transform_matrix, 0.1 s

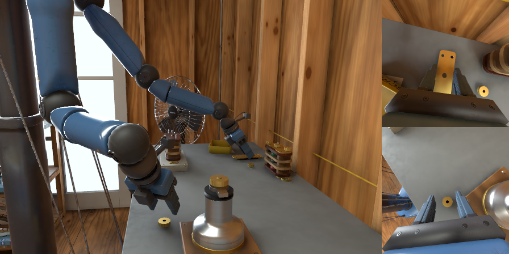R 332 -354 913, 29 50 -82, 86 -50 0, 49. L 705 119 885, 58 2 -82, 3 -100 0, 42. Base. Camera 312 -972 1227, 13 97 -20, 99 -14 0
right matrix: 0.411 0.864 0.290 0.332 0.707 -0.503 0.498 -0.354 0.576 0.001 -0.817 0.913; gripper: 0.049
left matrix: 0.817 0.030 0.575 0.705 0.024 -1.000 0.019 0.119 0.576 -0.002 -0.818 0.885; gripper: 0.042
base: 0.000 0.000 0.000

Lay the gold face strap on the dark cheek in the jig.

left matrix: 0.818 0.030 0.575 0.704 0.023 -1.000 0.019 0.120 0.575 -0.002 -0.818 0.894; gripper: 0.031
